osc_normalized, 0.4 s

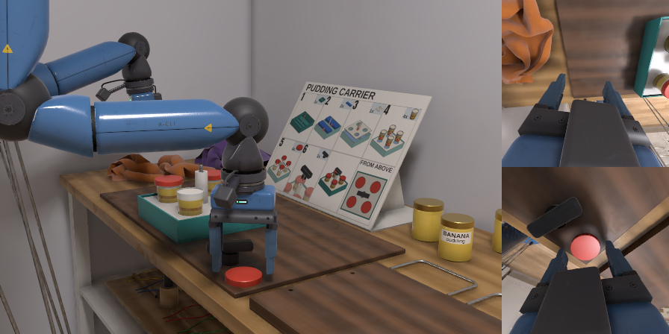R 345 -295 38, 0 0 -100, 79 -61 0, 73. L 417 267 132, 12 -4 -99, -26 -96 0, 73. Base. Camera -97 -1034 393, 51 83 -23, 85 -52 0

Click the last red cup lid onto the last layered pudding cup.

[0.000, 0.000, -0.076, 0.001, 0.003, 0.014, -0.13, 0.000, 0.000, 0.000, 0.000, 0.000, 0.000, -0.54, 0.000, 0.000, 0.000]
